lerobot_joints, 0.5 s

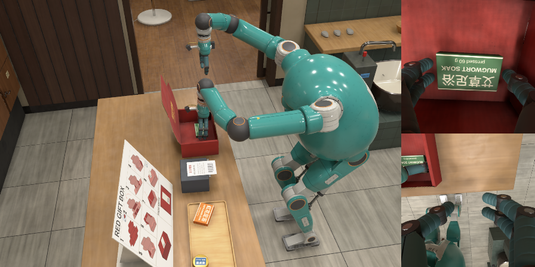R joints 118 75 -52 102 108 -115 150, 481 -240 232, -1 -2 -100, -1 -100 2, 39, tips 0 -29 145, 12 28 147, -12 27 147. L joints 114 29 -70 84 -101 91 -13, 534 -60 23, 12 -2 -99, -2 -100 1, 98, tips 0 58 145, 12 -57 146, -12 -57 146. Torso joints 343. Base. Camera 680 1357 1218, -8 -75 -65, -99 13 -4
{"right_j1.pos": 117.8, "right_j2.pos": 75.2, "right_j3.pos": -51.6, "right_j4.pos": 101.9, "right_j5.pos": 107.6, "right_j6.pos": -115.3, "right_j7.pos": 150.3, "right_grip.pos": 31, "right_thumb_x.pos": 0.0, "right_thumb_y.pos": -28.5, "right_thumb_z.pos": 145.2, "right_index_x.pos": 11.5, "right_index_y.pos": 27.9, "right_index_z.pos": 146.5, "right_middle_x.pos": -11.5, "right_middle_y.pos": 27.5, "right_middle_z.pos": 146.7, "left_j1.pos": 113.9, "left_j2.pos": 28.9, "left_j3.pos": -70.4, "left_j4.pos": 83.5, "left_j5.pos": -100.9, "left_j6.pos": 90.9, "left_j7.pos": -12.7, "left_grip.pos": 78, "left_thumb_x.pos": 0.0, "left_thumb_y.pos": 58.5, "left_thumb_z.pos": 145.4, "left_index_x.pos": 11.5, "left_index_y.pos": -56.8, "left_index_z.pos": 146.5, "left_middle_x.pos": -11.5, "left_middle_y.pos": -57.0, "left_middle_z.pos": 146.2, "t1.pos": 342.8, "forward.pos": 0.0, "left.pos": 0.0, "turn_left.pos": 0.0}

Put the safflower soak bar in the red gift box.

{"right_j1.pos": 117.8, "right_j2.pos": 75.1, "right_j3.pos": -51.7, "right_j4.pos": 101.8, "right_j5.pos": 107.6, "right_j6.pos": -115.3, "right_j7.pos": 150.3, "right_grip.pos": 31, "right_thumb_x.pos": 0.0, "right_thumb_y.pos": -28.7, "right_thumb_z.pos": 145.1, "right_index_x.pos": 11.5, "right_index_y.pos": 28.0, "right_index_z.pos": 146.5, "right_middle_x.pos": -11.5, "right_middle_y.pos": 26.9, "right_middle_z.pos": 146.6, "left_j1.pos": 120.4, "left_j2.pos": 33.1, "left_j3.pos": -65.6, "left_j4.pos": 84.5, "left_j5.pos": -94.3, "left_j6.pos": 98.5, "left_j7.pos": -11.3, "left_grip.pos": 76, "left_thumb_x.pos": 0.0, "left_thumb_y.pos": 56.5, "left_thumb_z.pos": 145.3, "left_index_x.pos": 11.5, "left_index_y.pos": -55.8, "left_index_z.pos": 146.5, "left_middle_x.pos": -11.5, "left_middle_y.pos": -56.0, "left_middle_z.pos": 146.2, "t1.pos": 342.8, "forward.pos": 0.0, "left.pos": 0.0, "turn_left.pos": 0.0}
